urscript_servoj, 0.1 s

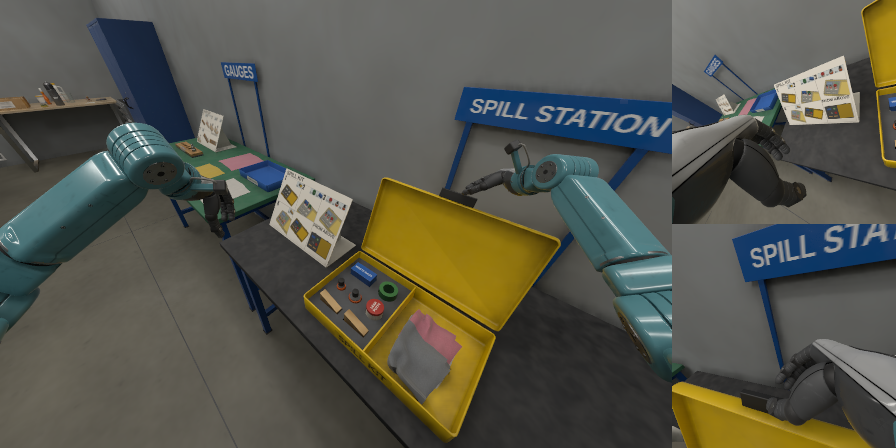R joints 72 25 -35 49 50 -55 60, 740 -262 395, 36 65 -66, 82 -56 -10, 23, tips 16 28 124, 21 65 125, 4 68 125. L joints 58 59 -35 117 52 -99 52, 476 338 393, 0 0 -100, -97 -26 0, 47, tips 15 -16 124, 21 -77 125, 4 -78 125. Torso joints 451. Base. Camera 114 15 702, 79 14 -60, 17 -99 0
servoj([1.2561, 0.4345, -0.6068, 0.8623, 0.8649, -0.9577, 1.0410]) # right
rq_move(193) # right
set_thumb([0.016, 0.028, 0.124]) # right
set_index([0.021, 0.065, 0.125]) # right
set_middle([0.004, 0.068, 0.125]) # right
servoj([1.0119, 1.0312, -0.6118, 2.0430, 0.9115, -1.7216, 0.9109]) # left
rq_move(131) # left
set_thumb([0.015, -0.016, 0.124]) # left
set_index([0.021, -0.077, 0.125]) # left
set_middle([0.004, -0.078, 0.125]) # left
set_torso([0.451])
set_base([0.000, 0.000, 0.0000])

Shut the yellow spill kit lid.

servoj([1.2167, 0.4475, -0.6050, 0.9144, 0.8516, -0.9477, 1.0674]) # right
rq_move(207) # right
set_thumb([0.016, 0.033, 0.123]) # right
set_index([0.021, 0.062, 0.124]) # right
set_middle([0.004, 0.065, 0.125]) # right
rq_move(130) # left
set_thumb([0.015, -0.015, 0.124]) # left
set_index([0.021, -0.078, 0.125]) # left
set_base([0.000, 0.000, -0.0003])
